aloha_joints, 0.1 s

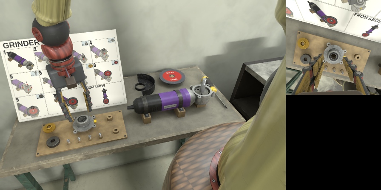R joints -32 19 34 95 -1 32 24, 486 283 896, 0 -1 -100, 14 -99 1, 56. Torso joints 262. Camera -31 256 1345, 71 -29 -64, -39 -92 -2
[-0.555, 0.328, 0.602, 1.654, -0.009, 0.554, 0.420, 0.42, 0.262]

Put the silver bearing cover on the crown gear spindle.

[-0.553, 0.329, 0.607, 1.655, 0.002, 0.540, 0.407, 0.42, 0.262]
